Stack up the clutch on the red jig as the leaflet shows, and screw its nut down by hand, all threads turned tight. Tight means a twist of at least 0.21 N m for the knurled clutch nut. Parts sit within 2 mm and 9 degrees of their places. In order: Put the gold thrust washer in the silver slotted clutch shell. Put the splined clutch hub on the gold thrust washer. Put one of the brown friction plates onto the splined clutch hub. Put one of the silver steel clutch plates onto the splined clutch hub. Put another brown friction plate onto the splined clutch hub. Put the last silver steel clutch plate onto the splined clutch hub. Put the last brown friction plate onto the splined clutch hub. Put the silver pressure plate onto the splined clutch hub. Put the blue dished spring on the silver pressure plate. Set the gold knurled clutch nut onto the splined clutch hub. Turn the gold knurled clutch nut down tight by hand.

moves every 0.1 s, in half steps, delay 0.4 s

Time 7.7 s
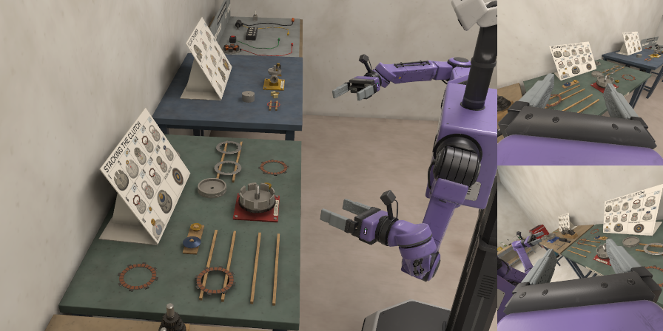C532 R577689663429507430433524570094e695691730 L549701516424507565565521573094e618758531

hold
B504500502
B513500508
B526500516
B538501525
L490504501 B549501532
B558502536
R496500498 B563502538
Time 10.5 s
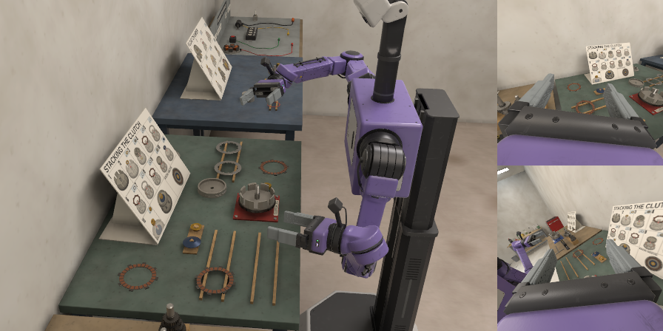C532 R499689648451507413416524549094e594690745 L513701499409507542542522588094e575758533

R500502500 L500502500
R500514500e500512500 L500514500e500514500
R500528500e500528500 L500528500e500528500
R500546500e500544500 L500546500e501544501
R500558500e500554500 L500560500e504552507
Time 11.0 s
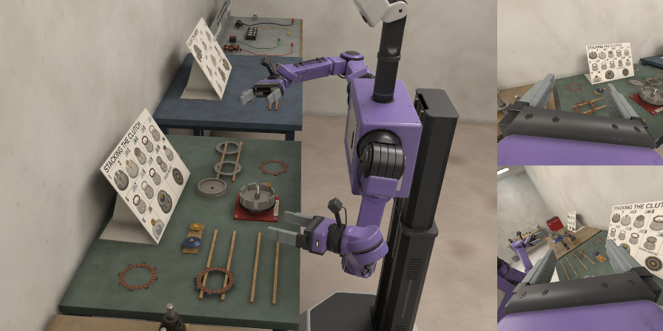C532 R499689648451507413416524549094e594691745 L513701499409507542542521588094e575758533

R500564500e500556500 L500564500e504556507
R500560500e500556500 L500560500e503556503
R500560500e500556500 L500558500e501556501
R500556500e500554500 L500556500e500556500
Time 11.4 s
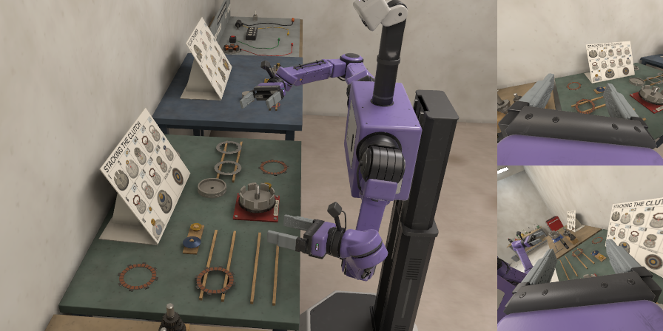C532 R499693648451507413416524549094e594694745 L513705499409507542542521588094e575761533

R500554500e500554500 L500556500e500556500
R500552500e500554500 L500552500e499556499
R500554500e500556500 L500552500e500554497
R500556500e500556500 L500554500e500554500
